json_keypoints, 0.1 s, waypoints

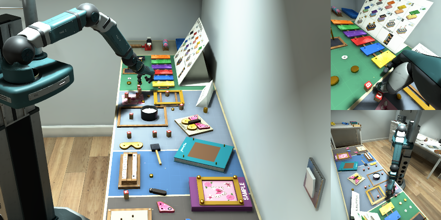R 115 715 56, -31 21 -93, 55 83 0, 21, tips 15 22 125, 15 72 126, 6 43 75. Base. Camera 1319 -933 1017, -48 73 -48, 83 55 1
{"arm": {"points": [152.8, 690.0, 166.9, 103.8, 697.6, 55.7, 126.5, 732.0, 55.7], "thumb": [15.0, 21.6, 124.5], "index": [15.0, 72.2, 125.6], "middle": [6.2, 43.5, 74.5]}, "base": [0.0, 0.0, 0.000]}

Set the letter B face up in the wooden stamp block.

{"arm": {"points": [134.4, 666.9, 161.5, 78.9, 681.7, 54.1, 103.2, 714.9, 54.0], "thumb": [14.7, 21.5, 124.7], "index": [14.8, 72.4, 125.6], "middle": [6.1, 43.5, 74.6]}, "base": [1.0, 0.0, 0.000]}
